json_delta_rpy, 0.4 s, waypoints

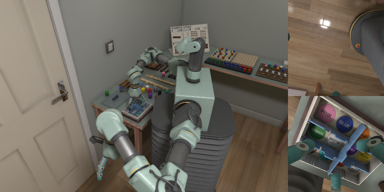R 368 -214 73, 1 0 -100, -42 -91 0, 71, tips 0 -44 147, 37 22 147, -38 22 147. L 307 403 265, 0 0 -100, 35 -94 0, 142, tips 0 82 147, 71 -41 147, -71 -41 147. Base. Camera 107 863 966, 15 -79 -60, -99 -17 -2

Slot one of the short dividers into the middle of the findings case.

{"right": {"position": {"x": 2.2, "y": 4.3, "z": -0.1}, "rotation": {"roll": 0.1, "pitch": 0.3, "yaw": 0.0}, "thumb": {"thumb_x": 0.0, "thumb_y": -0.1, "thumb_z": 0.0}, "index": {"index_x": 0.2, "index_y": -0.1, "index_z": 0.0}, "middle": {"middle_x": 0.1, "middle_y": -0.3, "middle_z": 0.2}}, "left": {"position": {"x": 0.1, "y": -0.2, "z": 0.0}, "rotation": {"roll": 0.1, "pitch": 0.0, "yaw": 0.0}}}
